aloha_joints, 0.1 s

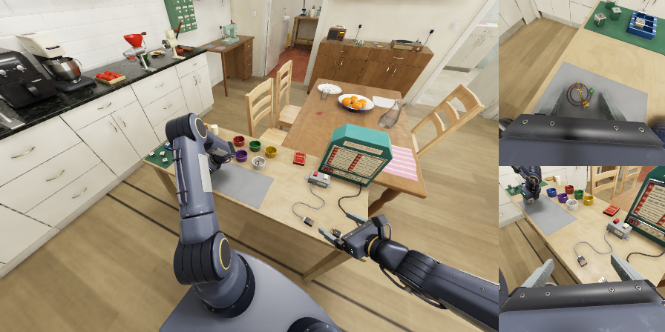R joints -4 15 -4 137 92 27 28, 393 -65 969, 43 68 -59, 86 -50 6, 110. L joints 37 47 3 86 102 -63 137, 385 596 818, -31 61 -73, 89 46 0, 71. Torso joints 504. Camera 37 45 1516, 55 38 -74, 57 -82 0
[0.638, 0.818, 0.060, 1.498, 1.779, -1.107, 2.383, 0.64, -0.072, 0.270, -0.068, 2.386, 1.613, 0.463, 0.489, 1.00, 0.504]

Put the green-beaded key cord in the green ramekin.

[0.639, 0.821, 0.060, 1.497, 1.780, -1.104, 2.383, 0.29, -0.073, 0.269, -0.068, 2.386, 1.612, 0.462, 0.492, 1.00, 0.503]
